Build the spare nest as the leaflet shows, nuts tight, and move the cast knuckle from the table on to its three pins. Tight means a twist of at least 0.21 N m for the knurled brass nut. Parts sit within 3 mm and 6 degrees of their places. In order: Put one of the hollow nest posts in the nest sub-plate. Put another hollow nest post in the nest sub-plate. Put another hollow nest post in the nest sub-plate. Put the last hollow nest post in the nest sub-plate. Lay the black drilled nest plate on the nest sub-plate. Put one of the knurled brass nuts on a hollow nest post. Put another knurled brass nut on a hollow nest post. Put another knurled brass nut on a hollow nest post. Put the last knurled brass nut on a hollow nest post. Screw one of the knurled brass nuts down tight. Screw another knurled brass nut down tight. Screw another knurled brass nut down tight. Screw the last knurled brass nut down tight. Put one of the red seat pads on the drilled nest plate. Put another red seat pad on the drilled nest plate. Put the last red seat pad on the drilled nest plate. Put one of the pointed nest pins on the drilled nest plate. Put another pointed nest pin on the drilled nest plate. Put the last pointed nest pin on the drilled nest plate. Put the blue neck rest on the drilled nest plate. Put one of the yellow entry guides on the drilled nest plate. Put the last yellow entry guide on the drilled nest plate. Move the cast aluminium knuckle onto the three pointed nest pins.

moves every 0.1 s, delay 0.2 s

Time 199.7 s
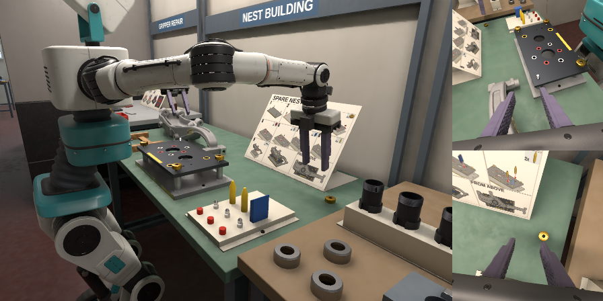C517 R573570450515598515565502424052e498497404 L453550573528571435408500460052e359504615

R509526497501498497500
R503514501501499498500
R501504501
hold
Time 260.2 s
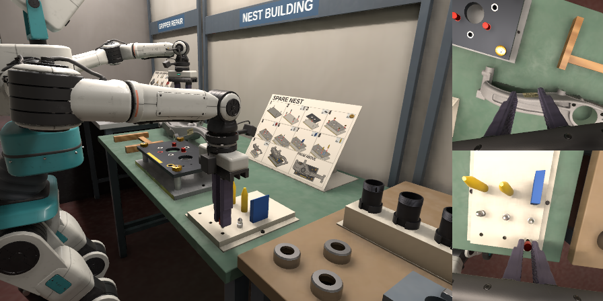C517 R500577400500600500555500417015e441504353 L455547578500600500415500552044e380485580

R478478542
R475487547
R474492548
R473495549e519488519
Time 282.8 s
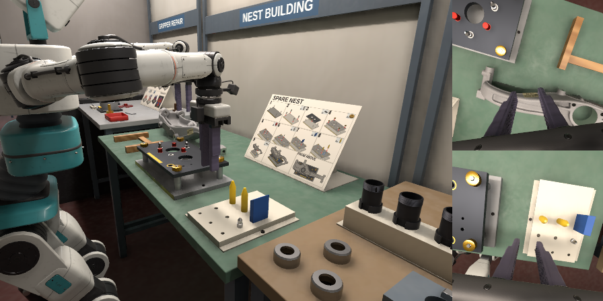C517 R495562432499600500556501417034e455497366 L455547578500600500415500552044e380485580

R529503454
R524517463
R517534473
R510543485
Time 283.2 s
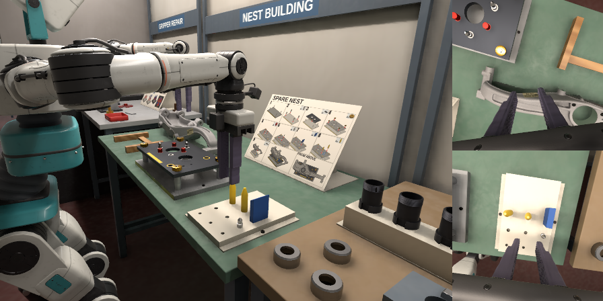C517 R507563412500600501555501417034e451500361 L455547578500600500415500552044e380485580

R504544495
R500538499
R500530500
R500518501
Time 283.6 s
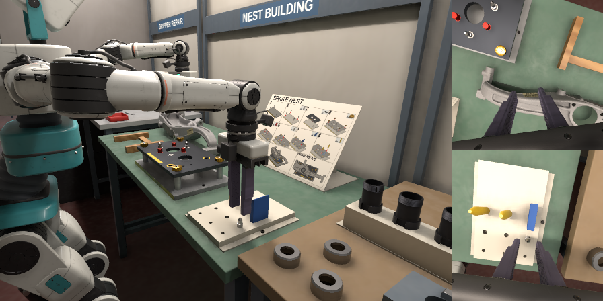C517 R511582406500600500555500417034e451503362 L455547578500600500415500552044e380485580

hold
hold
hold
R500500500500500500466
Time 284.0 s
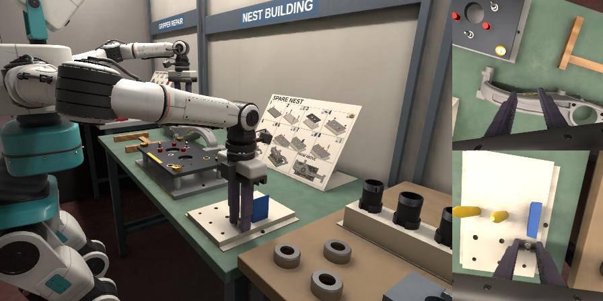C517 R511588406500600500555500417034e452504362 L455547578500600500415500552044e380485580

hold
hold
hold
hold
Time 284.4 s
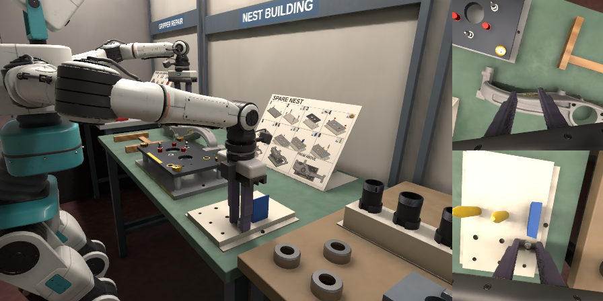C517 R511588406500600500555500417017e452504362 L455547578500600500415500552044e380485580

hold
R500499500
R500488500
R500473500
R497462505
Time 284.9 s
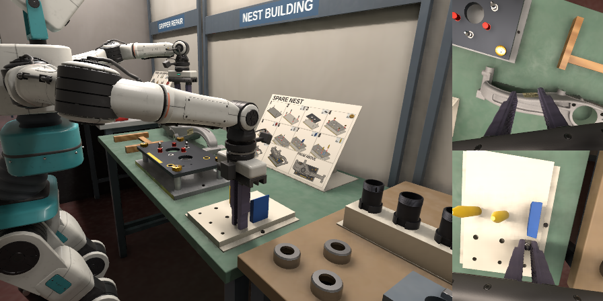C517 R511586406500600500555500417013e451504362 L455547578500600500415500552044e380485580

R492458512e499491500
R485467524e503489504
R478480536
R474489543
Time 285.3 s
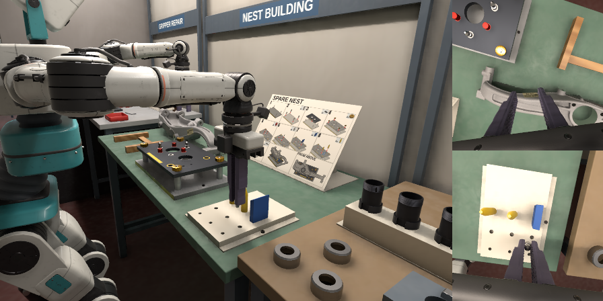C517 R506569414501600500555500417013e451500361 L455547578500600500415500552044e380485580

R473493545
R473496545
R473498544
R473498544
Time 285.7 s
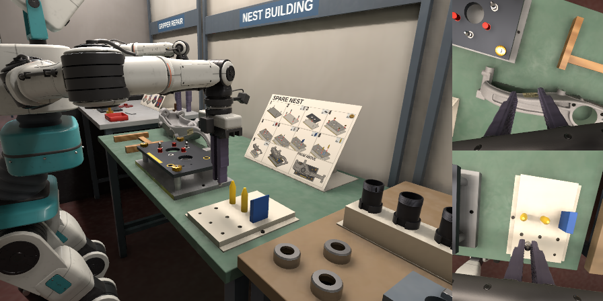C517 R495566431501600500555499417013e456498367 L455547578500600500415500552044e380485580

R473499545e516491525
R473499545e517491530
R473499544e516492531
R473500544e516494536
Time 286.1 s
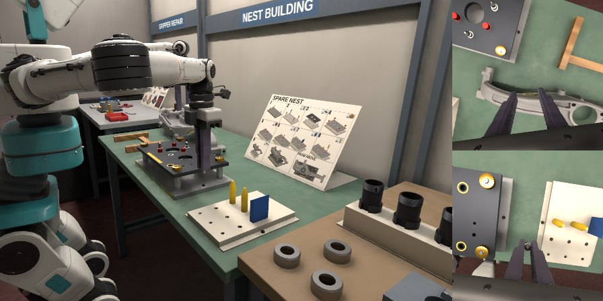C517 R482566453501600500555499417013e463495378 L455547578500600500415500552044e380485580

R473500544e514492538
R472500545
R473500545
R473500544
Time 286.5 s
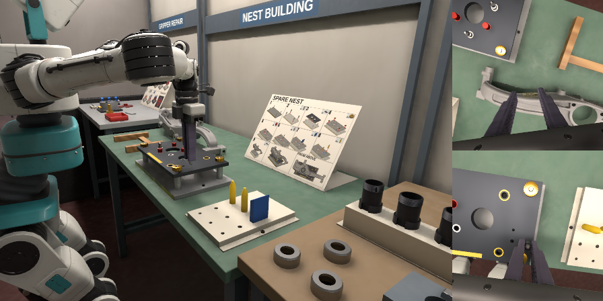C517 R471566470501600500555499417013e469491395 L455547578500600500415500552044e380485580

R473500544
R473500544
R473500544
R478503536
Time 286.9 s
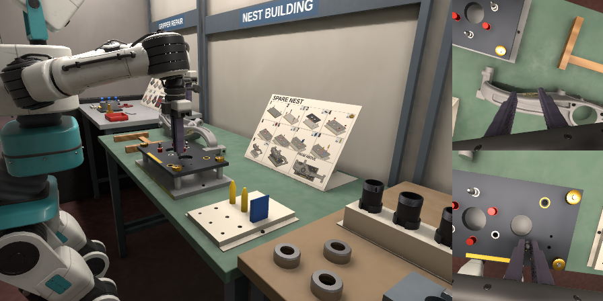C517 R459566489500600499555499417013e472490416 L455547578500600500415500552044e380485580

R485507524e497499527
R493506513
hold
R500500500
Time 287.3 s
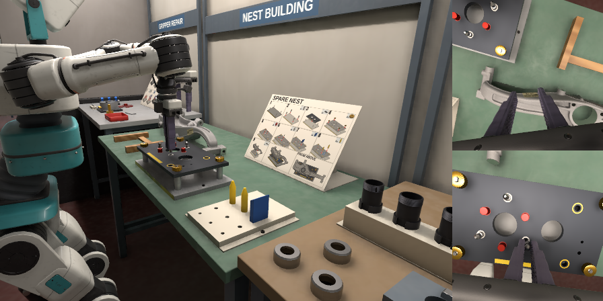C517 R452568501500600500555500417013e470490429 L455547578500600500415500552044e380485580

hold
hold
R500503500
R500506500
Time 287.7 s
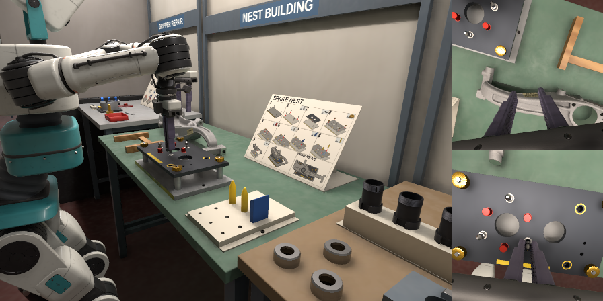C517 R452568501500600500555500417013e470490428 L455547578500600500415500552044e380485580

R500508500
R500508500
R500509500
R500509500
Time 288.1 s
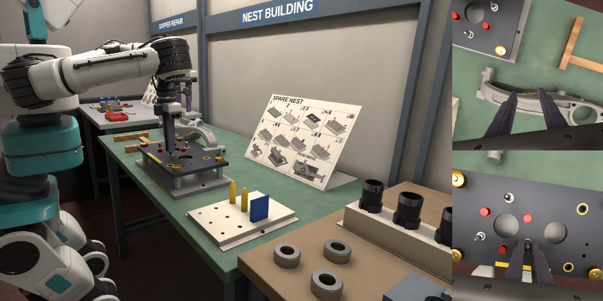C517 R452571501500600500555500417013e471491429 L455547578500600500415500552044e380485580

R500506500
hold
hold
R500500500
hold
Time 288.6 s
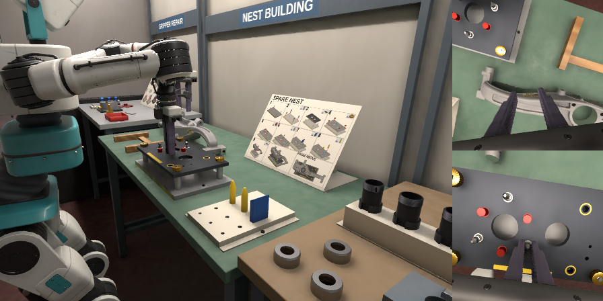C517 R452573501500600500555500417013e471492429 L455547578500600500415500552044e380485580

hold
hold
R500500500500500500515
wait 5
R500500500500500500506
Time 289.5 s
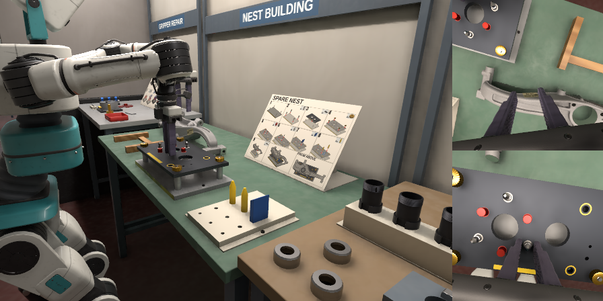C517 R452573501500600500555500417028e471492429 L455547578500600500415500552044e380485580

R500491500
R500477500
R508473491
R520478475
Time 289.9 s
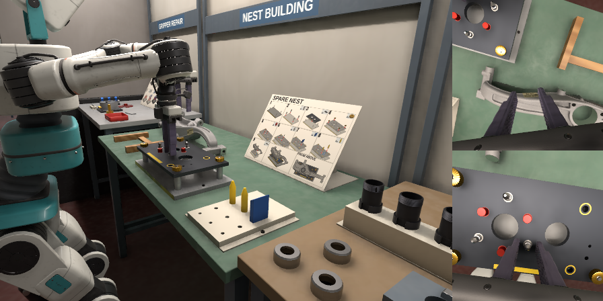C517 R452570501500600500555500417034e471490428 L455547578500600500415500552044e380485580

R529487464
R532495460
R534499459
R534500458
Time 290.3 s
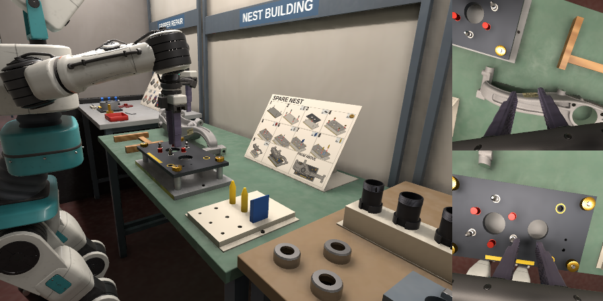C517 R462562489500600501555500417034e471489412 L455547578500600500415500552044e380485580

R535501457e493503460
R535501457
R535500458
R534500458
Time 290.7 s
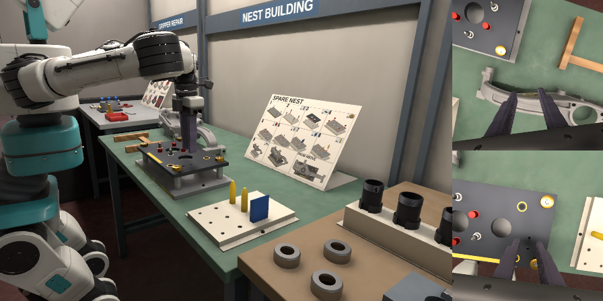C517 R479562469500600501555501417034e469491394 L455547578500600500415500552044e380485580

R534500458
R535500458
R535500458
R534500458e491502483
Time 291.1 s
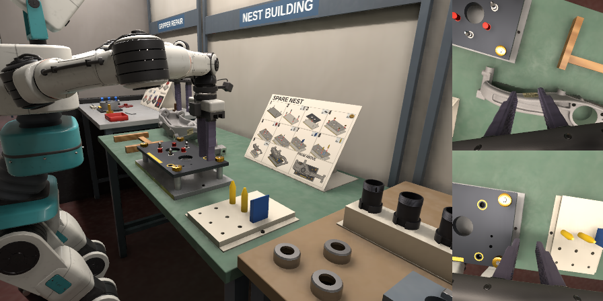C517 R492562453500600501555501417034e464494381 L455547578500600500415500552044e380485580

R534500458e492501486
R535500458e494501490
R535500457
R534500457
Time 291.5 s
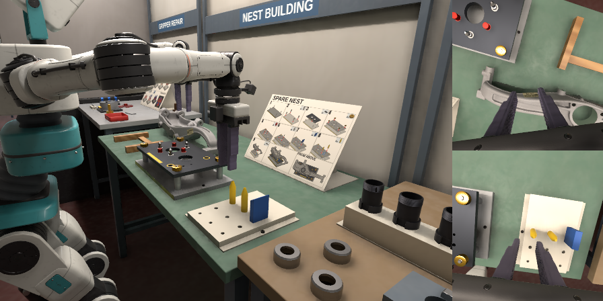C517 R507562434500600501555501417034e460496374 L455547578500600500415500552044e380485580

R530510463
R523523473
R514531484
R506532494
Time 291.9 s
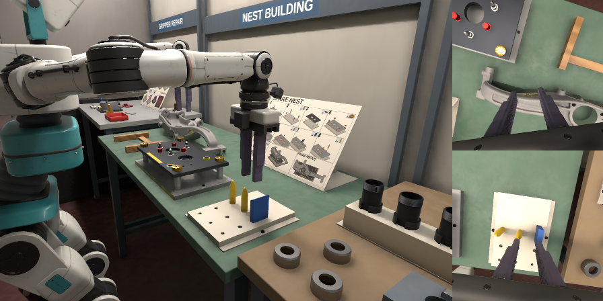C517 R521565417500600501555501417034e460498373 L455547578500600500415500552044e380485580

R501530500
R500528501
R500520501
R500508500
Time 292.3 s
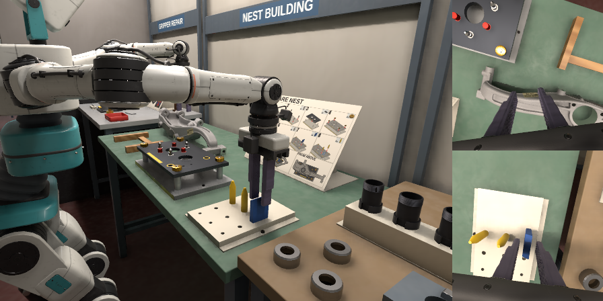C517 R523579414500600500555500417034e461502374 L455547578500600500415500552044e380485580

hold
hold
R500500500500500500466
hold
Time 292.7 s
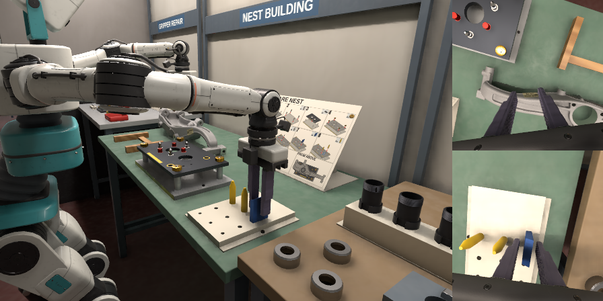C517 R523582414500600500555500417034e461503374 L455547578500600500415500552044e380485580

hold
hold
hold
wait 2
R500491500
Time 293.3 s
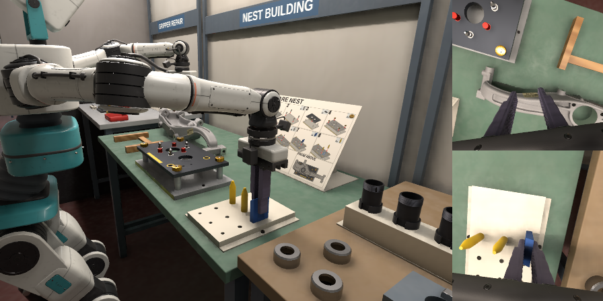C517 R523582414500600500555500417013e461503374 L455547578500600500415500552044e380485580

R500477500
R499462501
R498453502e499484500
R491456510
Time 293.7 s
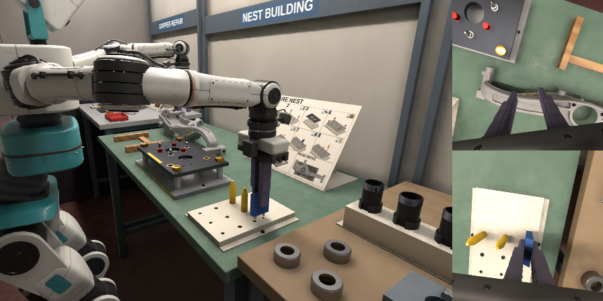C517 R523573415501600500555500417013e460500373 L455547578500600500415500552044e380485580

R480466523
R472477532
R468485536
R467491538
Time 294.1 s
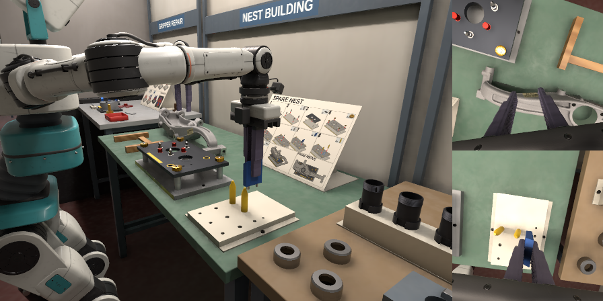C517 R516558423501600500555499417013e459495373 L455547578500600500415500552044e380485580

R466495539
R466498539e506494511
R466499539e507492514
R466500539
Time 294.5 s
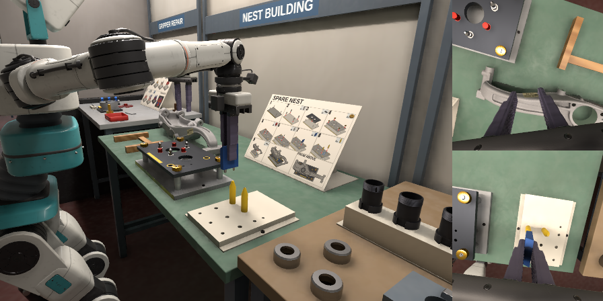C517 R501555440501600500555499417013e461493376 L455547578500600500415500552044e380485580

R465500539
R466501539
R466501539
R466502538e509491527
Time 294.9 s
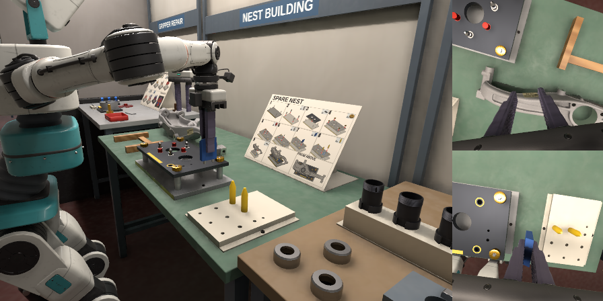C517 R486555457501600500555499417013e465491385 L455547578500600500415500552044e380485580

R466504538
R475510529
R486518515
R496517505
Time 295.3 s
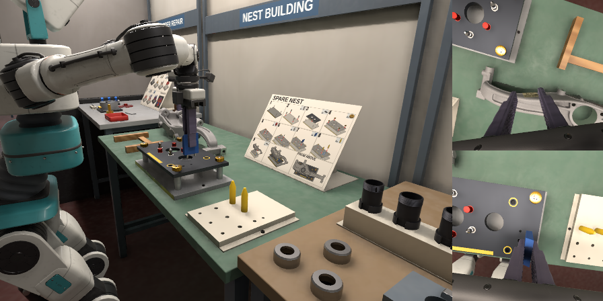C517 R472557472501600499555499417013e469488397 L455547578500600500415500552044e380484580

R499508501
hold
hold
R501500500
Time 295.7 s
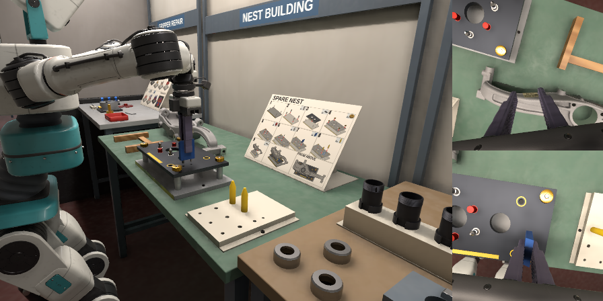C517 R471562473500600500555500417013e470490398 L455547578500600500415500552044e380485580

R501503500
R500506500
R500508500
R500509500
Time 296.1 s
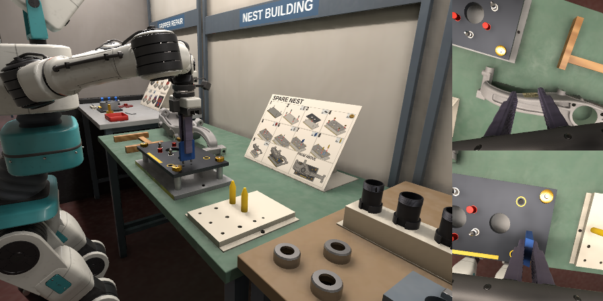C517 R471563473500600500555500417013e470490398 L455547578500600500415500552044e380485580

R500509500
R500508500
R501505500
hold
